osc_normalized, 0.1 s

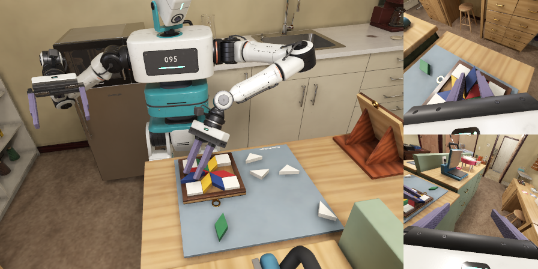R 433 -322 270, 84 31 -44, 40 -91 11, 128. L 486 54 61, 47 -45 -75, -69 -72 0, 34. Base. Camera 1144 90 669, -82 1 -57, 5 100 -6

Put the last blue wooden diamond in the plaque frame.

[0.000, 0.000, 0.000, 0.000, 0.000, 0.000, -1.00, -0.003, 0.022, 0.001, -0.001, 0.000, 0.042, 0.57, 0.000, 0.000, 0.000]
